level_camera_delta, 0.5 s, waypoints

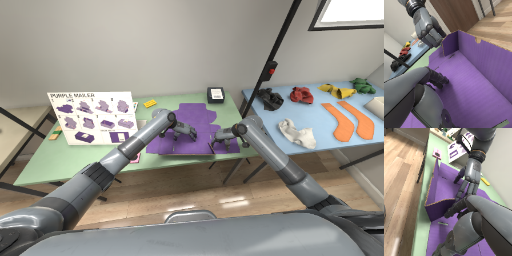R 153 615 357, 0 100 -9, -93 3 37, 47, tips 17 2 126, 27 87 128, 6 44 74, -13 40 65. L -42 645 426, 3 100 2, -100 3 -5, 96, tips 17 10 121, 29 -106 123, 6 -107 125, -18 -107 121. Base. Head -4 52. Camera 662, 0 79 62, 100 0 0

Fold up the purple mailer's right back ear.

R545501510506513502504t500498497i501501496m500500502r500500501 L497521498497499507489t501498500m500504502 B500500500
